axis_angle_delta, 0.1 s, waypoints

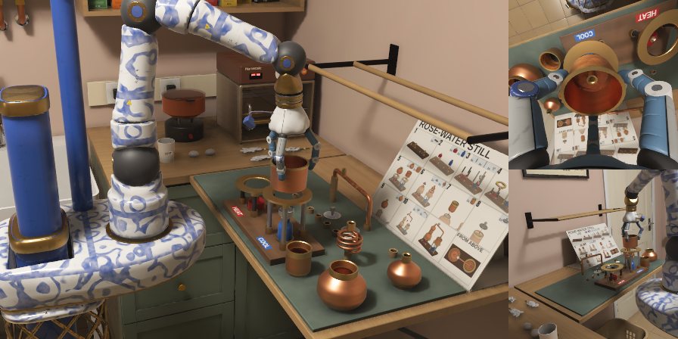R 393 -121 221, 8 4 -100, 68 73 8, 80, tips 0 -49 147, 41 24 147, -41 24 147. Base. Camera -116 -1215 708, 33 86 -38, 94 -35 3

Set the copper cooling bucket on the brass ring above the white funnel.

position: 0.0 0.0 -0.4; rotation: -0.95 0.10 -0.31 0.3; gripper: 6.5; thumb: 0.0 1.6 -0.3; index: -2.3 -1.1 -0.5; middle: 2.2 -1.3 -0.5
base: 0.0 0.0 0.0
